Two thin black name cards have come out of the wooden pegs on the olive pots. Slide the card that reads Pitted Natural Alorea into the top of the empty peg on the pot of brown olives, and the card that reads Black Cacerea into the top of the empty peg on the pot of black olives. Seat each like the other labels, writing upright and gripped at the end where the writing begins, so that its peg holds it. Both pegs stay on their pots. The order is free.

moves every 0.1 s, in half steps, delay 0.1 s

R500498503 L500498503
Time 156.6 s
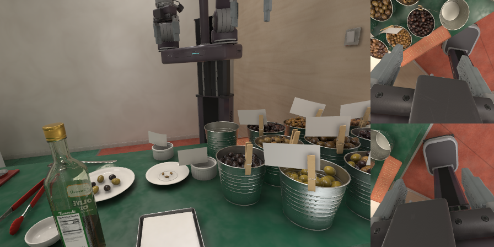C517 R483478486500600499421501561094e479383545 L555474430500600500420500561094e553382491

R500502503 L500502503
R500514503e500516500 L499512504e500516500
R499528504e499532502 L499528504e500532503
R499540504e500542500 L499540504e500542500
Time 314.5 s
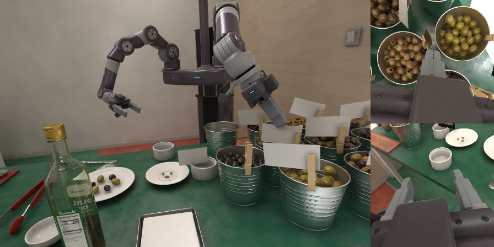C517 R434553485572534440436500423068e421475541 L561542375553582481450512414000e539465447

hold
hold
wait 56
L500500503
L500498503
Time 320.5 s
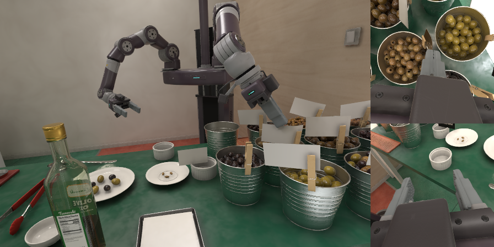C517 R434553485572534440436500423068e421475541 L561543375554582481450512414000e539465447

hold
L500496503500500503500
hold
L502496501499500504500
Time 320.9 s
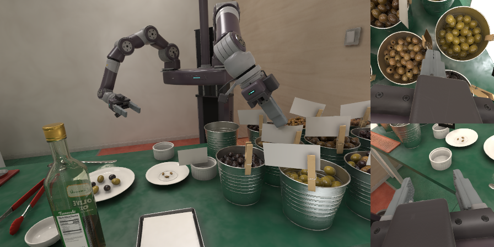C517 R434553485572534440436500423068e421475541 L561542375553583481450512414000e539465447

L502496501
L500496503500502503500
L499496502500502503500
hold
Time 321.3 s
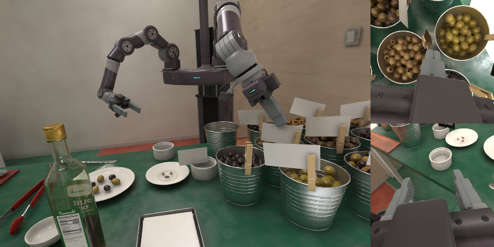C517 R434553485572534440436500423068e421475541 L561542375551584481450511414000e540464448

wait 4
L500500503
hold
L500502503
hold
L502504504
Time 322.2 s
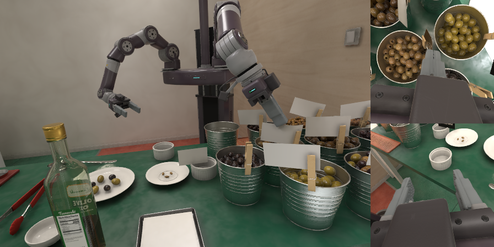C517 R434553485572534440436500423068e421475541 L561542374551584481449511414000e540464448

hold
hold
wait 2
L502506504
hold
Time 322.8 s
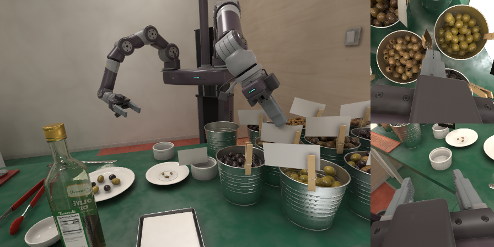C517 R434553485572534440436500423068e421475541 L561542375551584480449511414000e540463448

hold
hold
hold
hold
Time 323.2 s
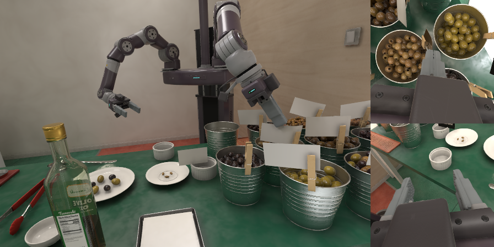C517 R434553485572534440436500423068e421475541 L561542374551584480449511415000e540463448

L502504504503498503500
L502502504506498502500
L502502504506498502500
L502502504
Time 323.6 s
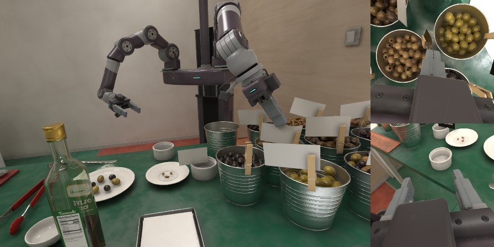C517 R434553485572534440436500423068e421475541 L561542374550585482450512414000e540465447

hold
hold
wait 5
L500500503
hold
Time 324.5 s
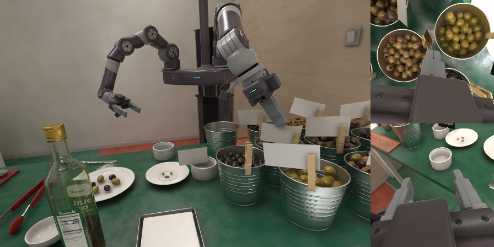C517 R434553485572534440436500423068e421475541 L561542374550585483450512414000e540465447

L502500501500500500500
hold
hold
hold
hold
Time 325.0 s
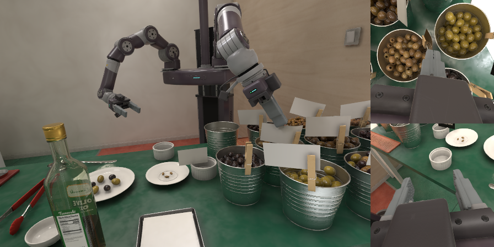C517 R434553485572534440436500423068e421475541 L561542374550585484450513414000e540466447

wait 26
L500500503500500500518
hold
hold
hold
hold
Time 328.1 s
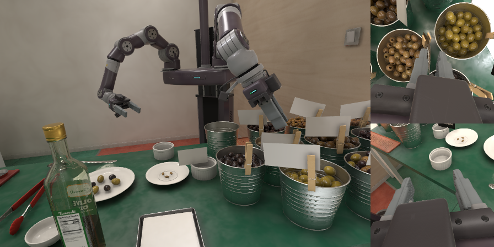C517 R434553485572534440436500423068e421475541 L561543374550585484450513414018e540466447

hold
L500496503
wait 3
L503504503497494497500
L503510503495490496500
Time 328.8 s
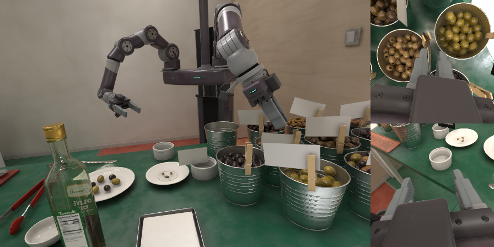C517 R434553485572534440436500423068e421475541 L561542374550585484450513414018e540466447

L503512503495488496500
L503512503495490496500
L503514505495492496500
L500512506
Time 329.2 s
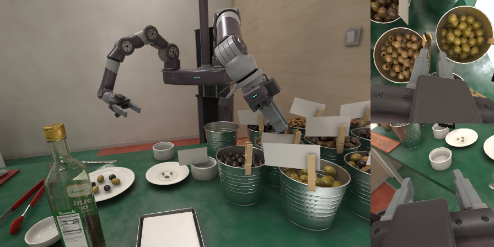C517 R434553485572534440436500423068e421475541 L561545374554583485457512410018e539470446

L500512506
L500510506
hold
L500500503
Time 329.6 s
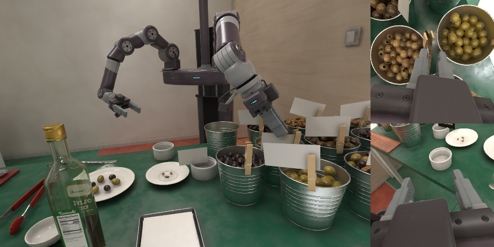C517 R434553485572534440436500423068e421475541 L561548375555582485459511409018e539472446

hold
hold
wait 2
L500496503500500500482
hold
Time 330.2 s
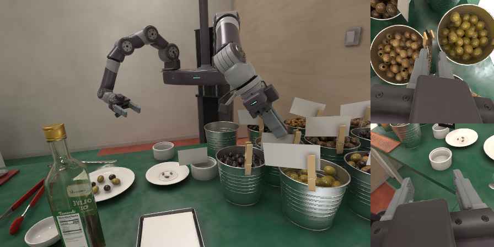C517 R434553485572534440436500423068e421475541 L561549375555582485459511409018e539472446

L500498503
hold
hold
hold
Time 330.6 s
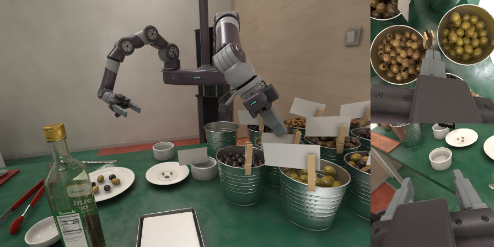C517 R434553485572534440436500423068e421475541 L561549375555582485459511409000e539473446

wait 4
L499498502502502501500
L496496502
L496496502502504501500
L496494502500504503500
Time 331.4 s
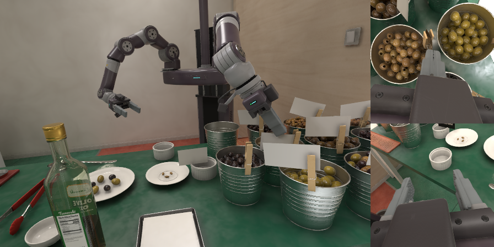C517 R434553485572534440436500423068e421475541 L561548375554583486458512410000e539473446

L497496503500504503500
hold
L502498501500500500500
hold
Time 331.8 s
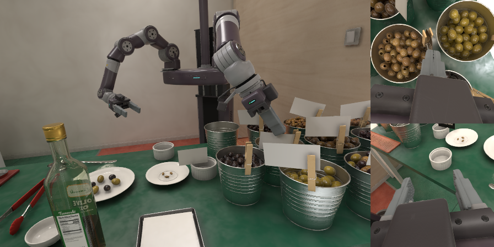C517 R434553485572534440436500423068e421475541 L560548375553584485456512411000e539471446

hold
hold
L499496502500502500500
L496494502502504501500
L494492500502506501500
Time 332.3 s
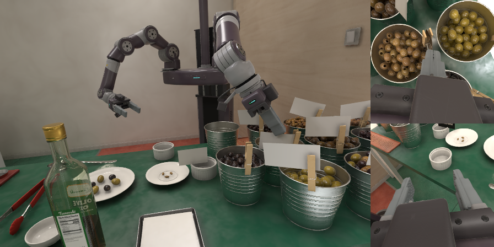C517 R434553485572534440436500423068e421475541 L560548375553584485456512411000e539472446

L495492503502504501500
L495494503500504503500
L496494502500504503500
L497494503502502501500
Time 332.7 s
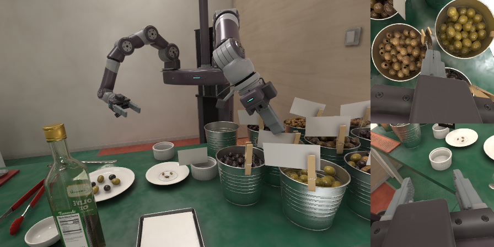C517 R434553485572534440436500423068e421475541 L559547374551584484453513413000e539470446

L500496503
hold
hold
hold
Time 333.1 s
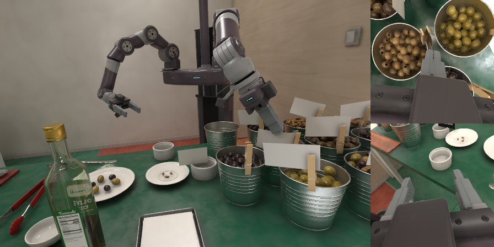C517 R434553485572534440436500423068e421475541 L559547375551585485452513413000e539470446

hold
L500496503
L502494501
L502492501
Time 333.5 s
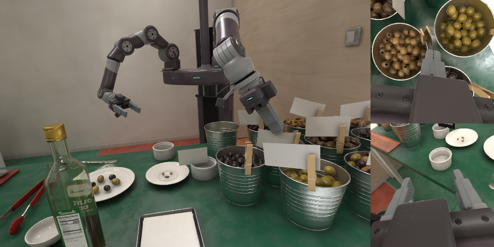C517 R434553485572534440436500423068e421475541 L559547375551585485452513413000e539470446

L502490501
L500490500
L500490500
L502490501
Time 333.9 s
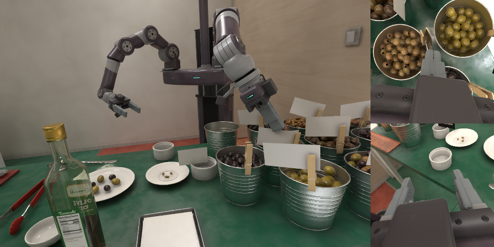C517 R434553485572534440436500423068e421475541 L559545374551585485452513413000e539469446

L502490501
hold
L500496503
hold
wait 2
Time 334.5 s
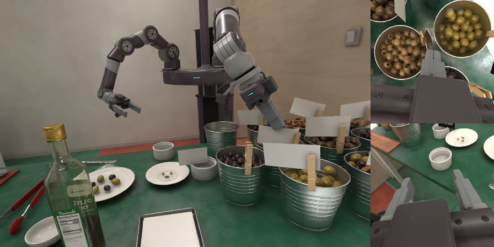C517 R434553485572534440436500423068e421475541 L559544374551585485452513413000e539469446

L503496503502502501500
L504494501
L506494502502500501500
L506496502502500501500
L506496502502502501500
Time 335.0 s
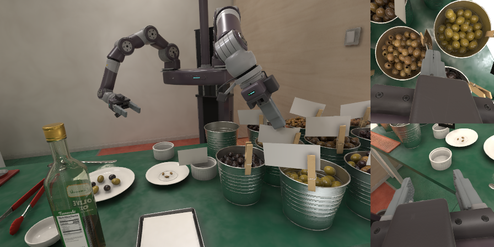C517 R434553485572534440436500423068e421475541 L559543374550585485451514414000e540469446

L507496504
L507496504
hold
L503498503
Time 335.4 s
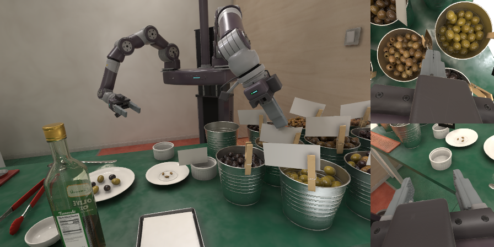C517 R434553485572534440436500423068e421475541 L561543374549586486451514414000e541468446

hold
hold
hold
hold
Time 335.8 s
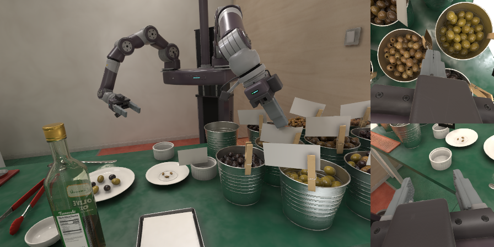C517 R434553485572534440436500423068e421475541 L561543374549586486451514414000e541468446

hold
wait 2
L502496501500502500500
hold
L500494500
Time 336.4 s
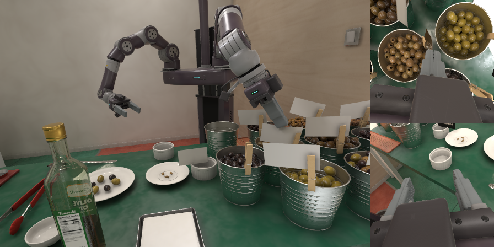C517 R434553485572534440436500423068e421475541 L561543374549586486450514414000e541468446

L499494502498500499500
L500494503
L500494503500500497500
L500492503
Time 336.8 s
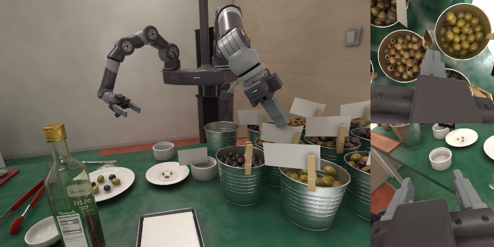C517 R434553485572534440436500423068e421475541 L561542374550585485450514415000e540467446

L499492502500502497500
L500492503
L500494503498500499500
hold
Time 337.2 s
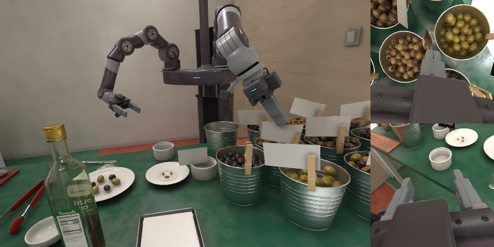C517 R434553485572534440436500423068e421475541 L561541374551584485450515415000e540467446

hold
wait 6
L503492503502500501500
L504488501503498505500
L506486500
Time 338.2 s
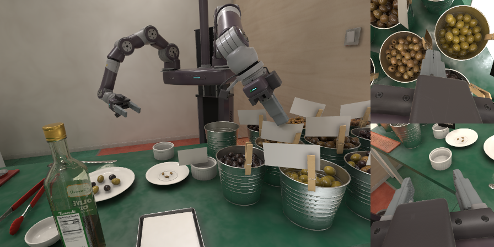C517 R434553485572534440436500423068e421475541 L561540374551585485450515415000e540467446

L503488500
L502492501
hold
L499502504
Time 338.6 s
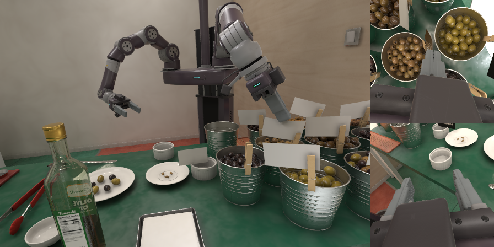C517 R434553485572534440436500423068e421475541 L562539373550586486450515415000e541467446

L499506504
L500508506
L500508506
L499506504
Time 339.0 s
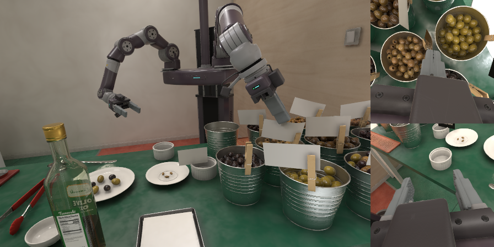C517 R434553485572534440436500423068e421475541 L562540373550586486450515415000e541468446

L499506504
hold
L502500504
hold
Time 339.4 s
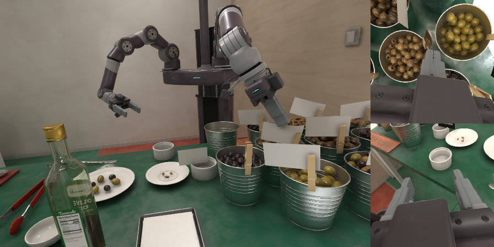C517 R434553485572534440436500423068e421475541 L561542374550586486450515414000e541468446

L500498503
hold
hold
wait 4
L499496504
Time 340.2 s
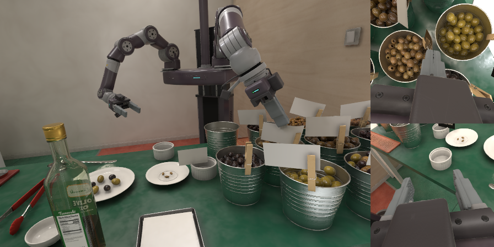C517 R434553485572534440436500423068e421475541 L562542374550586486450515415000e541468446

hold
hold
hold
L500498503500500500522
hold
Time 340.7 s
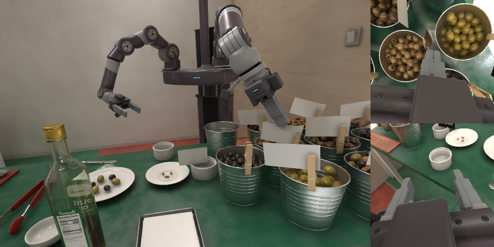C517 R434553485572534440436500423068e421475541 L561542374550586486450515415000e541468446

hold
hold
hold
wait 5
L503488500
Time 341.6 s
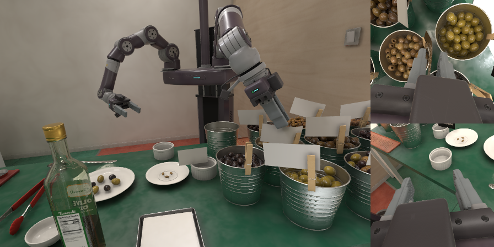C517 R434553485572534440436500423068e421475541 L561542374550586486450515415022e541468446

L504480498500502500500
L510484495499508502500
L518494489499512502500
L524502484499518504500
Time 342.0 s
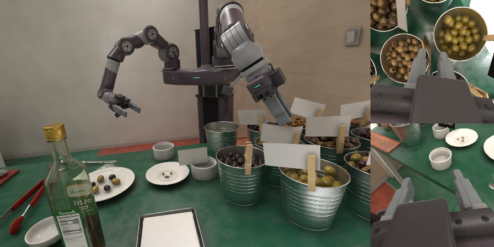C517 R434553485572534440436500423068e421475541 L563539372549586484447515417022e541467446

L527504481499522504500
L524502484497520503500
L521502489497516503500
L512504495499512502500
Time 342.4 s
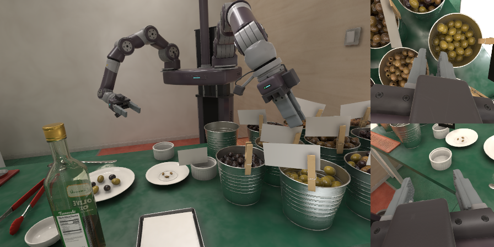C517 R434553485572534440436500423068e421475541 L568540368544587477435513425022e546465446

L506506500
hold
hold
hold
